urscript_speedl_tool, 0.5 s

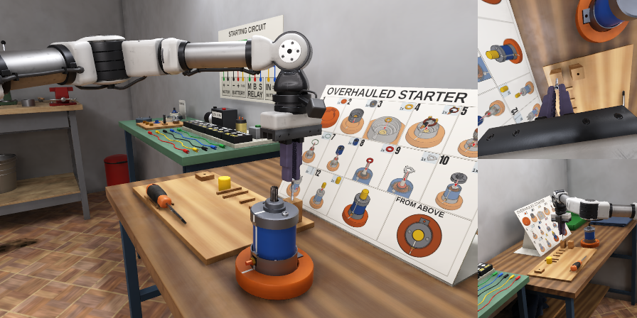R 97 189 607, 1 100 -1, -85 0 -53, 8. Camera 298, 0 25 97, 100 2 0

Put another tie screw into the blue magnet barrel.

speedl(in_tool([0.001, 0.000, -0.054, 0.00, 0.00, 0.00]), a=5)
rq_move(255)
